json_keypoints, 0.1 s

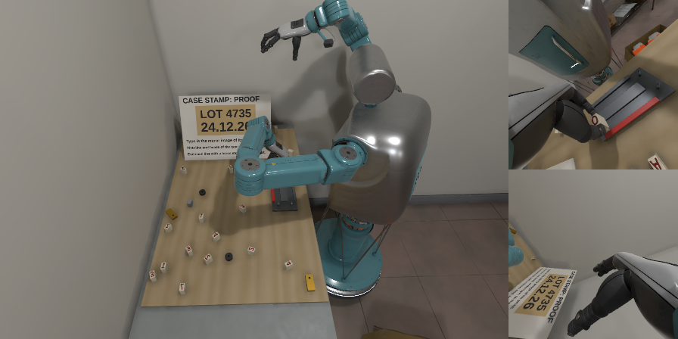R 444 66 523, 44 -12 -89, 76 58 30, 96, tips 15 -12 123, 21 106 124, 4 106 125. L 363 191 100, 14 11 -98, 77 61 18, 10, tips 15 -30 125, 16 -65 126, 7 -44 66. Base. Camera -33 900 925, 41 -57 -72, -82 -57 -1
{"right": {"points": [391.8, 80.5, 629.7, 400.1, 32.6, 505.6, 488.5, 99.3, 540.0], "thumb": [15.0, -12.0, 123.1], "index": [21.2, 105.7, 124.2], "middle": [4.0, 106.3, 125.3]}, "left": {"points": [346.8, 178.0, 218.5, 374.6, 200.4, 103.0, 351.8, 182.3, 97.7], "thumb": [15.1, -29.7, 124.7], "index": [15.5, -64.5, 125.8], "middle": [6.7, -44.0, 66.3]}, "base": [0.0, 0.0, 0.000]}

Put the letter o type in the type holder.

{"right": {"points": [391.6, 80.6, 629.7, 399.9, 32.6, 505.6, 488.3, 99.4, 540.0]}, "left": {"points": [339.6, 176.5, 206.5, 364.6, 194.9, 90.1, 348.7, 183.4, 86.6], "thumb": [15.5, -35.8, 123.5], "index": [15.5, -59.0, 124.0], "middle": [6.7, -44.0, 66.2]}, "base": [-0.1, -0.1, 0.000]}
